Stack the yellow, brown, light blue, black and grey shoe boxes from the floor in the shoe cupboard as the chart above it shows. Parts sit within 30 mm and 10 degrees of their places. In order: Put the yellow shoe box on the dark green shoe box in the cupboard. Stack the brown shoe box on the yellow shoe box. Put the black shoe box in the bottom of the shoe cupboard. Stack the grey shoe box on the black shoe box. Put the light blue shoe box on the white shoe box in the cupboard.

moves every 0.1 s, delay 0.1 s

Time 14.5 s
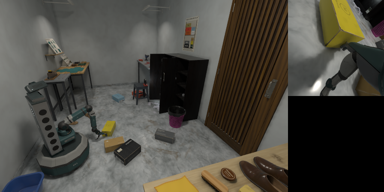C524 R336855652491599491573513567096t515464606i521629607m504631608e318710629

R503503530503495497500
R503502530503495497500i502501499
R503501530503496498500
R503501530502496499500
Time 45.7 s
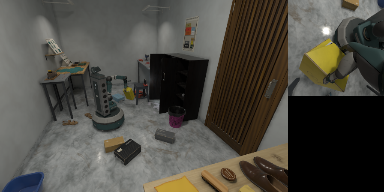C524 R418728851519582554471557423096t516491623i522612620m505610622e355655779

B502500499
B508500498
B516500495
B525500492
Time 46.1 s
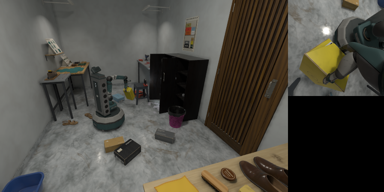C524 R420727852519582554471557424096t516491623i522612620m505610622e356655780

B534500490
B541500488
B548499485
B554499482
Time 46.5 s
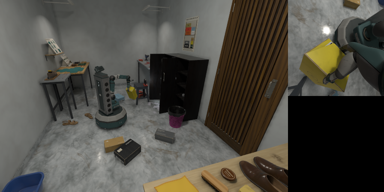C524 R433727860521582553468557425096t516491623i522612620m505610622e366655790

B560499481
B564499479
B567499477
B569499476
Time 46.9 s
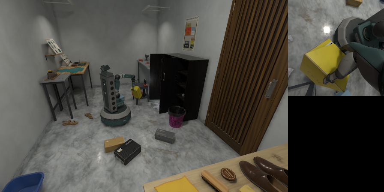C524 R457727873524582552463557427096t516491623i522612620m505610622e384655807

B570498476
B571498475
B570499477
B568499478
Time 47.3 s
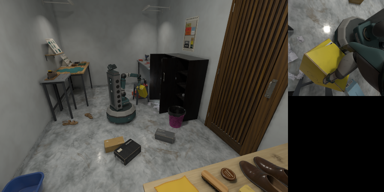C524 R486728887528582550458557430096t516491623i522612620m505610622e408655825

B565499477
B560499479
B555499481
B549499483
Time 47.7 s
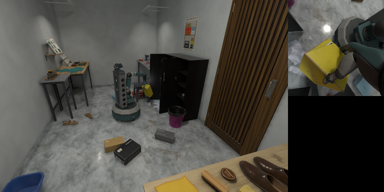C524 R512728897531582548454557432096t516491623i522612620m505610623e432655841

B542499486
B535499489
B527499492
B519500495
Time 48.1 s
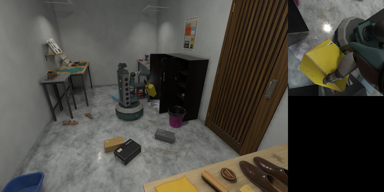C524 R530728902533582547451557435096t516491623i522612620m505610622e448655851

B510500498
hold
Rt500527501m499485502
hold
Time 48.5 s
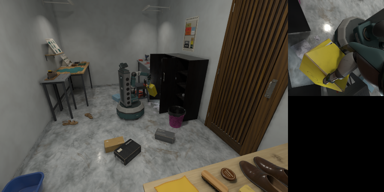C524 R533728904533582547450557435096t516491623i522612620m505610622e453655854

hold
R504514500505502493500 B500500500
R509529500508504487500
R510535500510505485500
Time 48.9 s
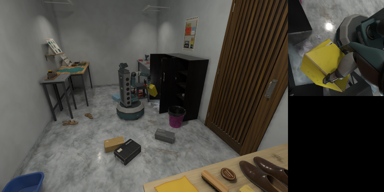C524 R535732904539578549453563438096t516491623i522612620m504610622e452654853

R511535501510505485500
R511535500510505485500
R511536500511505485500
R511536500511505485500
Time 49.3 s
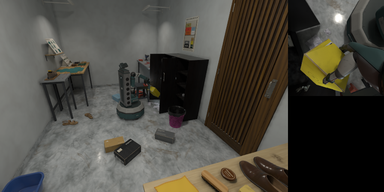C524 R540747905558560556464580451096t516491623i521612620m504610622e449654851

R511536499511504485500
R511536499511504485500
R511536499511504485500
R512536499511504485500
